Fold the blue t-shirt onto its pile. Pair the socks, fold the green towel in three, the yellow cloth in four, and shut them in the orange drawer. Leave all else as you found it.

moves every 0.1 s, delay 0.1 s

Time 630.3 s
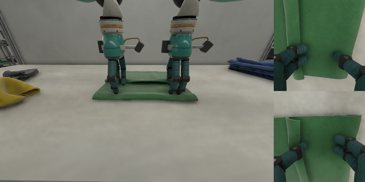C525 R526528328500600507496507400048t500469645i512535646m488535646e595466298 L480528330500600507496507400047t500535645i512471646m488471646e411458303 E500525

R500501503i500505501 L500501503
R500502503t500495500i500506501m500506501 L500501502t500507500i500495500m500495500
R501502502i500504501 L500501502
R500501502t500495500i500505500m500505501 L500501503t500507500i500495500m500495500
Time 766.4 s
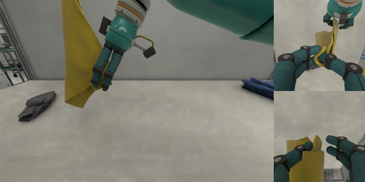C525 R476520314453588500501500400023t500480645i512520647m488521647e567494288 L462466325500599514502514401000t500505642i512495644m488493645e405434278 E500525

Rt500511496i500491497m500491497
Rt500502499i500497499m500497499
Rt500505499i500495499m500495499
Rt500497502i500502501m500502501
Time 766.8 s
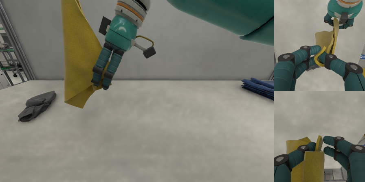C525 R476520314453588500501500400011t500486643i512515645m488515645e567494288 L462466325500599514502514401000t500505642i512495644m488493645e405434278 E500525

Rt500506498i500495499m500495499
Rt500513494i500489496m500489496
Rt500517492i500486495m500486495
Rt500515493i500488495m500488495
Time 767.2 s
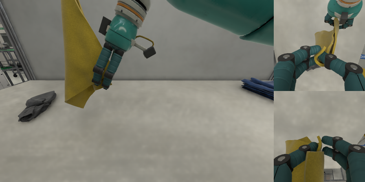C525 R476520314453588500501500400001t500492641i512510644m488510644e567494288 L462466325500599514502514401000t500505642i512495644m488493645e405434278 E500525

Rt500517491i500486494m500486494
R500500499t500518490i500485493m500484493
Rt500519489i500484493m500483493
Rt500520488i500483492m500482492
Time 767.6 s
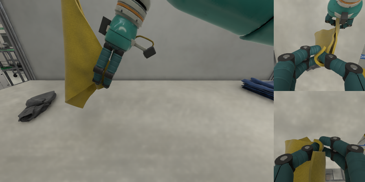C525 R476520314453588500501500400000t500495641i512507643m488508644e567494288 L462466325500599514502514401000t500505642i512495644m488493645e405434278 E500525

Rt500521487
Ri500482491m500482491
hold
hold
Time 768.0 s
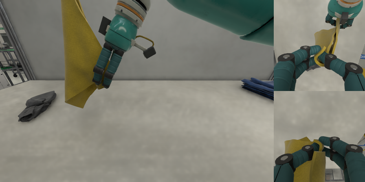C525 R476520313453588500501500400000t500495641i512506644m488507644e567494288 L462466325500599514502514401000t500505642i512495644m488493645e405434278 E500525

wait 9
Rm500482491
hold
hold
R504497500
R508494501499500501500 L500501500
R511493502
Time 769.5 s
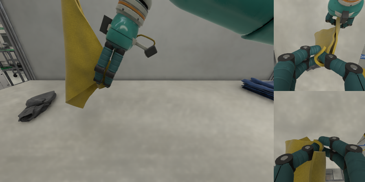C525 R477519314453588500501500400000t500495641i512506644m488507644e568494288 L462466325500599514502514401000t500505642i512495644m488493645e405434278 E500525

R511493502500500501500 L500502500
R511492502 L500502500
R510492502500500501500 L500502500
R510492502 L500502500
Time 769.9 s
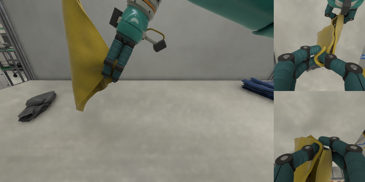C525 R482515314452588500501500400000t500495641i512506644m488507644e572493288 L462467325500599514502514401000t500505642i512495644m488493645e404434278 E500525

R511493502499500501500 L500502500
R511492502 L500502499
R511491503500500501500 L500503499
R511491503500500502500 L500503500
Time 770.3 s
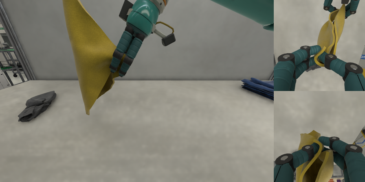C525 R486512315451587499501499400000t500495641i512506644m488507644e576492287 L462468325500599514502514401000t500505642i512495644m488493645e404435278 E500525

R511492503500500502500 L500503500500500499500
R511492504500500502500 L500503500499501498500
R511491503500500503500 L500503500
R511490503500500503500 L500503501
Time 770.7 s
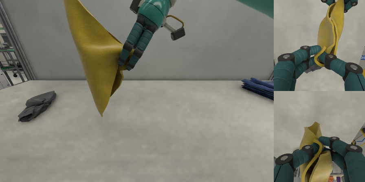C525 R491508317448585499501500400000t500495641i512506644m488507644e580491286 L463469325501599514501514401000t500505642i512495644m488493645e403436278 E500525

R511491504500500503500 L500503500500500499500
R511491504499500503500 L500504500500500498500
R512491504499500502500 L499504500
R512490505500500502500 L499504500499501499500
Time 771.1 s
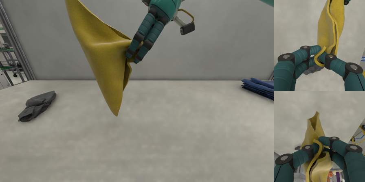C525 R496504318444583499501499400000t500495641i512506644m488507644e584491285 L463471325503599513502513401000t500505642i512495644m488493645e402437278 E500525

R511490505500500503500 L500504500499501498500
R512491505500500503500 L500505500
R512490505500500503500 L500505500500500499500
R511490505500500502500 L500505500500500499500
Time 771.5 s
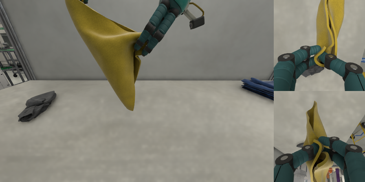C525 R501499321441580499501500400000t500495641i512506644m488507644e588490284 L462473325505599513501513401000t500505642i512495644m488493645e401438278 E500525

R511490505500500502500 L500504500499501499500
R507494503 L500503500
L500501500500500499500
hold
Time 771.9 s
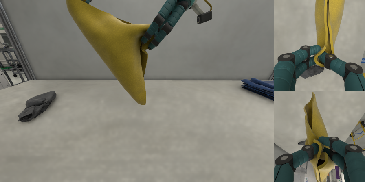C525 R505496322439579499501500400000t500495641i512506644m488507644e590489283 L463475325507599512501512401000t500505642i512495644m488493645e400439278 E500525

hold
hold
hold
hold
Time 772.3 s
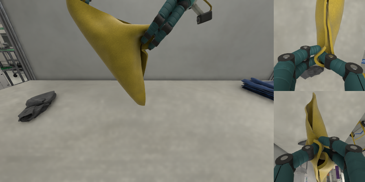C525 R505496322439579499501500400000t500495641i512506644m488507644e590489283 L462475325507599512501512401000t500505642i512495644m488493645e400439277 E500525

hold
hold
hold
hold
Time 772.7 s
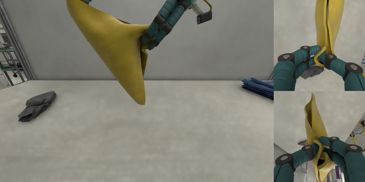C525 R505496322439579499501500400000t500495641i512506644m488507644e590489283 L462475325507599512501512401000t500505642i512495644m488493645e400439277 E500525

hold
R504497500500500501500 L500506500499500497500
R507495501500500502500 L500511500499501493500
R509494501500500502500 L499512500499501492500
R509494501500501502500 L499512500499501492500
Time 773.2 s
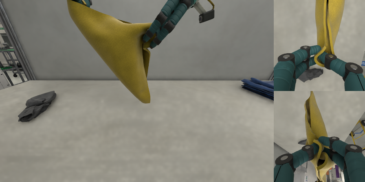C525 R506495322438578499501500400000t500495641i512506644m488507644e591489283 L463477325512599511501511401000t500505642i512495644m488493645e398442277 E500525

R509494501500500502500 L499513500498501492500
R508495501500500502500 L500512500498500492500
R509495501500500502500 L499512500499500492500
R509494501500500502500 L499513500499501492500
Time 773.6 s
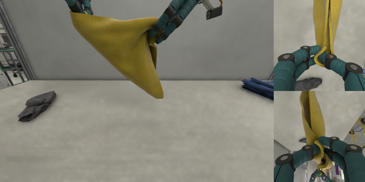C525 R510493323435576500501500400000t500495641i512506643m488507644e594488281 L463482325524597509502509400000t500505642i512495644m488493644e393447275 E500525

R509493501500500502500 L499513500498501491500
R508495501500500502500 L499512500498500492500
R505497501t500521487 L499507500
hold
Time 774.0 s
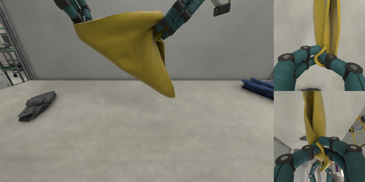C525 R514490323433574500501500400000t500495641i512506643m488507644e596488280 L463488325536593507502506400000t500505642i512495644m488493644e388453273 E500525

L500500500
hold
Rt500522487
L500500500500501499500
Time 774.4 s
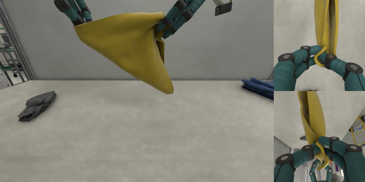C525 R514490323433574500501500400000t500495641i512506643m488507644e596488280 L463488325536593507502506400000t500505642i512495644m488493644e388453273 E500525

L500500500
R502500500t500522486i500482491m500481490 L499500500500500500500
R503500500
R504500500
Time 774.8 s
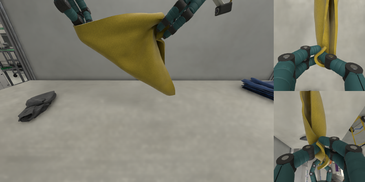C525 R514490323433574500501500400000t500495642i512506644m488508644e596488280 L463488325537593507502506400000t500505642i512495644m488493644e388453273 E500525

R504500500
R504500501
R504500501
R504500500
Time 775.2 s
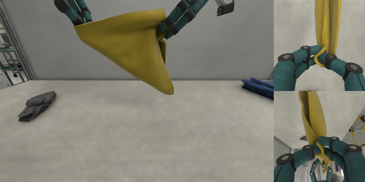C525 R516490323433574500501500400000t500495642i512506644m488508644e597488279 L463488325537593507502506400000t500505642i512495644m488493644e388453273 E500525

R504500500
R504500500
R505500500
R505500500
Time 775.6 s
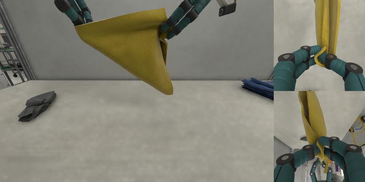C525 R517490323433574500501500400000t500495642i512506644m488508644e598488279 L463488325537593507502506400000t500505642i512495644m488493644e388453273 E500525

R505500500m500480490
R499499500 L500500500500500500500
hold
Ri500482491
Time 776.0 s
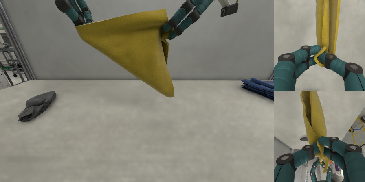C525 R517490323433574500501500400000t500495642i512506644m488507645e598489279 L463488325537593507502506400000t500505642i512495644m488493644e388453273 E500525

hold
hold
hold
hold
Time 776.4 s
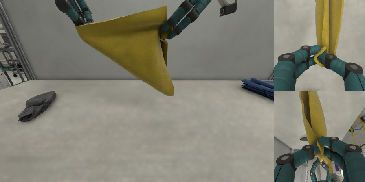C525 R517490323433574500501500400000t500495642i512506644m488507645e598488279 L463488325537593507502506400000t500505642i512495644m488493644e388453273 E500525

hold
hold
hold
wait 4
R499500500502498502500 L499500500501505501500
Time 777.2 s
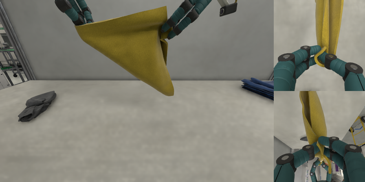C525 R517490323433574500501500400000t500495642i512506644m488507645e598488279 L463488325537593507502506400000t500505642i512495644m488493644e388453273 E500525

R498500500505496503500 L499500500503510502500
R498500500506495503500 L500500500504512503500
R498499500506494503500 L500500500504512503500
R498500500506494503500 L500500500503512503500
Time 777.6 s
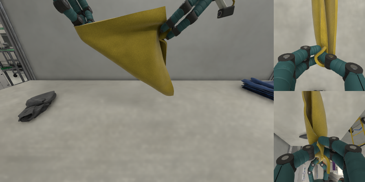C525 R516490323431572501505506400000t500495642i512506644m488507645e598490278 L463488325536593506490510401000t500505642i512495644m488493644e389453274 E500525

R497500500506494503500 L500500500503511503500
R497500500506494503500 L500500500504511503500
R498499500505495503500 L500500500504512503500
R498500500505495503500 L501500500503512502500
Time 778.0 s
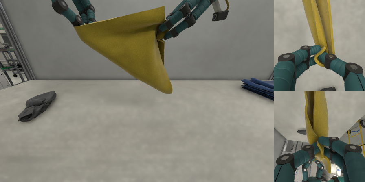C525 R515490323428569501514515402000t500495642i512506644m488507645e598492278 L463488325532594505473514405000t500505642i512495644m488493644e390453275 E500525

R498500500506495503500 L501500500503511502500
R497500500506494503500 L500500500504511503500
R497500500506494503500 L500500500504512503500
R497500500506495503500 L500500500503512503500
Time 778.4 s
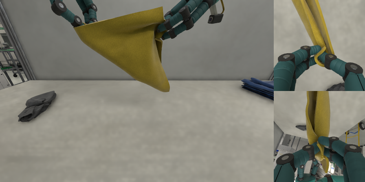C525 R514490323425566500521524405000t500495642i512506644m488507645e597494277 L463488325530595504456518412000t500505642i512495644m488493644e392453276 E500525

R498500500506495503500 L501500500503511503500
R498500500506494503500 L501499500504511503500
R498500500505495503500i500482491 L501499500504511502500
R498500500503497502500 L500500500502507501500
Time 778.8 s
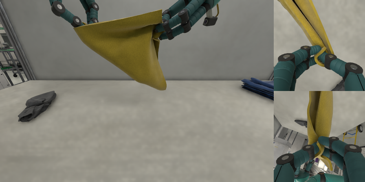C525 R513490323422563500527534410000t500495642i512506644m488507645e596496277 L464488325526596504441520422000t500505642i512495644m488493644e393453277 E500525

hold
hold
hold
hold
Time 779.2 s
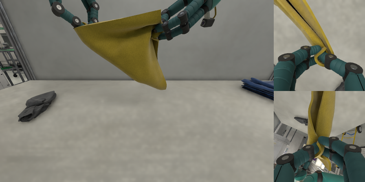C525 R512490323421561499529537412000t500495642i512506644m488507645e596497277 L464488325525597504436520426000t500505642i512496644m488493644e393453277 E500525

hold
hold
hold
hold
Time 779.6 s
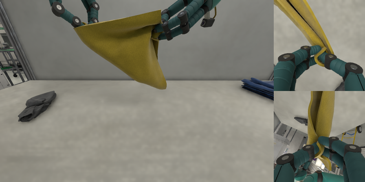C525 R512490323421561499529537412000t500495642i512506644m488507645e596497277 L464488325525597504436520426000t500505642i512496644m488493644e393453277 E500525

hold
hold
hold
hold
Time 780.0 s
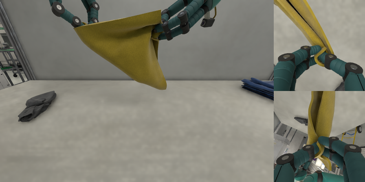C525 R512490323421561499529537412000t500495642i512506644m488507645e596497277 L464488325525597504436520426000t500505642i512496644m488493644e393453277 E500525

hold
R497505500498502497500 L500497500498496498500
R494511500496504493500 L500494500497492495500
R493512499496505492500 L499494500497491493500
R492512499496505492500 L498494500496491493500
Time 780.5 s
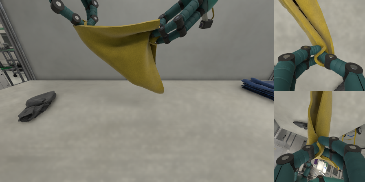C525 R511493323425567500528531409000t500495642i512506644m488507645e595496278 L464487325530595504443521421000t500505642i512496644m488493644e393453277 E500525

R492512500495505492500 L499494500496491494500
R492512500495505491500 L500493500496491494500
R493512500496505491500 L500493500496490494500e493497494
R492511500496505492500 L499493500496490493500
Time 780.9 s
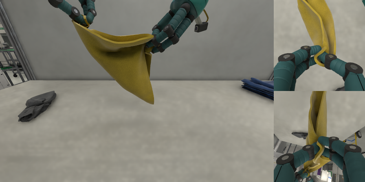C525 R507499323436577501524521405000t500495642i512506644m488507645e592493281 L464484325539592503459521411000t500505642i512496644m488493644e389453274 E500525

R491511500496505492500 L499493499496491493500
R491510500496505491500 L499494500496491494500
R492510500496505491500 L500493500496492494500
R491510500497506491500 L499493500495492493500
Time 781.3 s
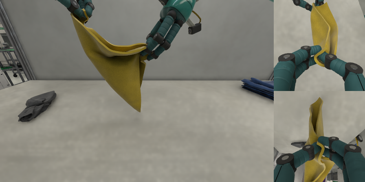C525 R504504323445583500519513403000t500495642i512505644m488507645e588491283 L464481325547588504472519406000t500506642i512496644m488493645e387454273 E500525

R491511500498506491500 L499493501494492493500
R490510500498505491500 L499493501494493493500
R490509500498505491500 L499493500495493493500t500477485
R490509500498506490500t500523486 L499492500495493493500
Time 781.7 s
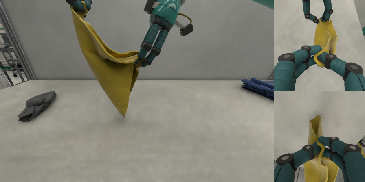C525 R500508323456590501512507401000t500495642i512505644m488507645e582489286 L463477325556583503485513402000t500506642i512496644m488492645e385454271 E500525

R490509500498506491500 L499492500494493494500
R490510500498505491500 L499492500494493494500
R490509500498505491500t500523485i500481490m500480490 L499493500495493493500
R490508500498505491500 L499493500495493493500
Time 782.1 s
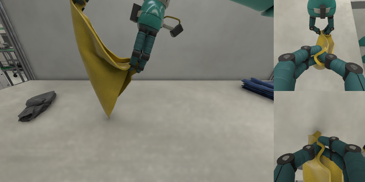C525 R495513323471596501504502400000t500496642i512506644m488507645e572485290 L463473325564577503498505400000t500506642i512496644m488492645e382455269 E500525

R494505500499504494500
Rm500480489 L500498500499499499500
hold
hold
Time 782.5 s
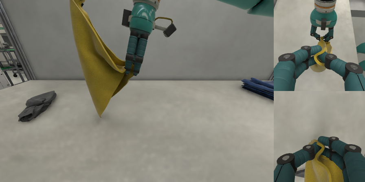C525 R494515323476597501500501400000t500496642i512506644m488507645e569484291 L463472325567574503502502400000t500506642i512496644m488492645e382456268 E500525

hold
hold
hold
R501501500
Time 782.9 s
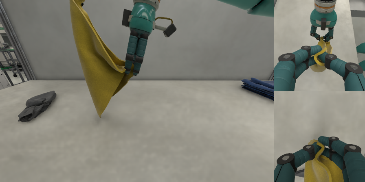C525 R494515323476597501500501400000t500496642i512506644m488507645e569484291 L463472325567574503502502400000t500506642i512496644m488492645e382456268 E500525

R501502500499500500500
R501503500
R501503500
R502503500
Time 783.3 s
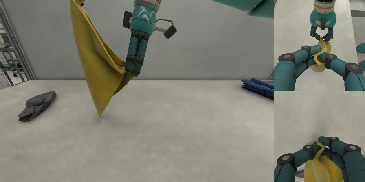C525 R494516323476597500500500400000t500496642i512506644m488507645e569484291 L463472325567575503502502400000t500506642i512496644m488492645e382456268 E500525

R502503500
R502502500
R502502500
R502503500
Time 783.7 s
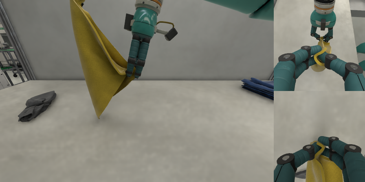C525 R495517323476597500500500400000t500496642i512506644m488507645e570485290 L463472325567575503502502400000t500506642i512496644m488492645e382456268 E500525

R502503500
R502502500
R502502500
R501503500
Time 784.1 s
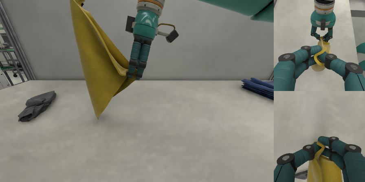C525 R496518323476597500500500400000t500496642i512506644m488507645e571486290 L463472325567575503502502400000t500506642i512496644m488492645e382456268 E500525

R501503500
R502503499
R502503499
R502503500
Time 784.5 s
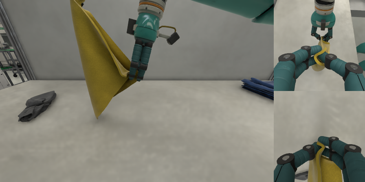C525 R496519323476597500500500400000t500496642i512506644m488507645e571487290 L463472325567575503502502400000t500506642i512496644m488492645e382456268 E500525

R502502500
R501502500
R501503500
hold
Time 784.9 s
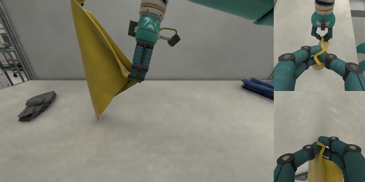C525 R497520323476597500500500400000t500496642i512506644m488507645e572487289 L463472325567575503502502400000t500506642i512496644m488492645e382456268 E500525

hold
hold
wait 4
R501501500
R502502500
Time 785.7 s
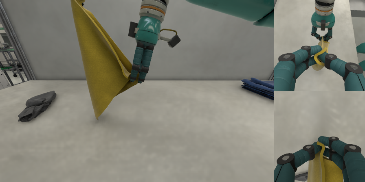C525 R497520323476597500500500400000t500496642i512506644m488507645e572488289 L463472325567574503502502400000t500506642i512496644m488492645e382456268 E500525

hold
R501502500
R502502500
R502502500
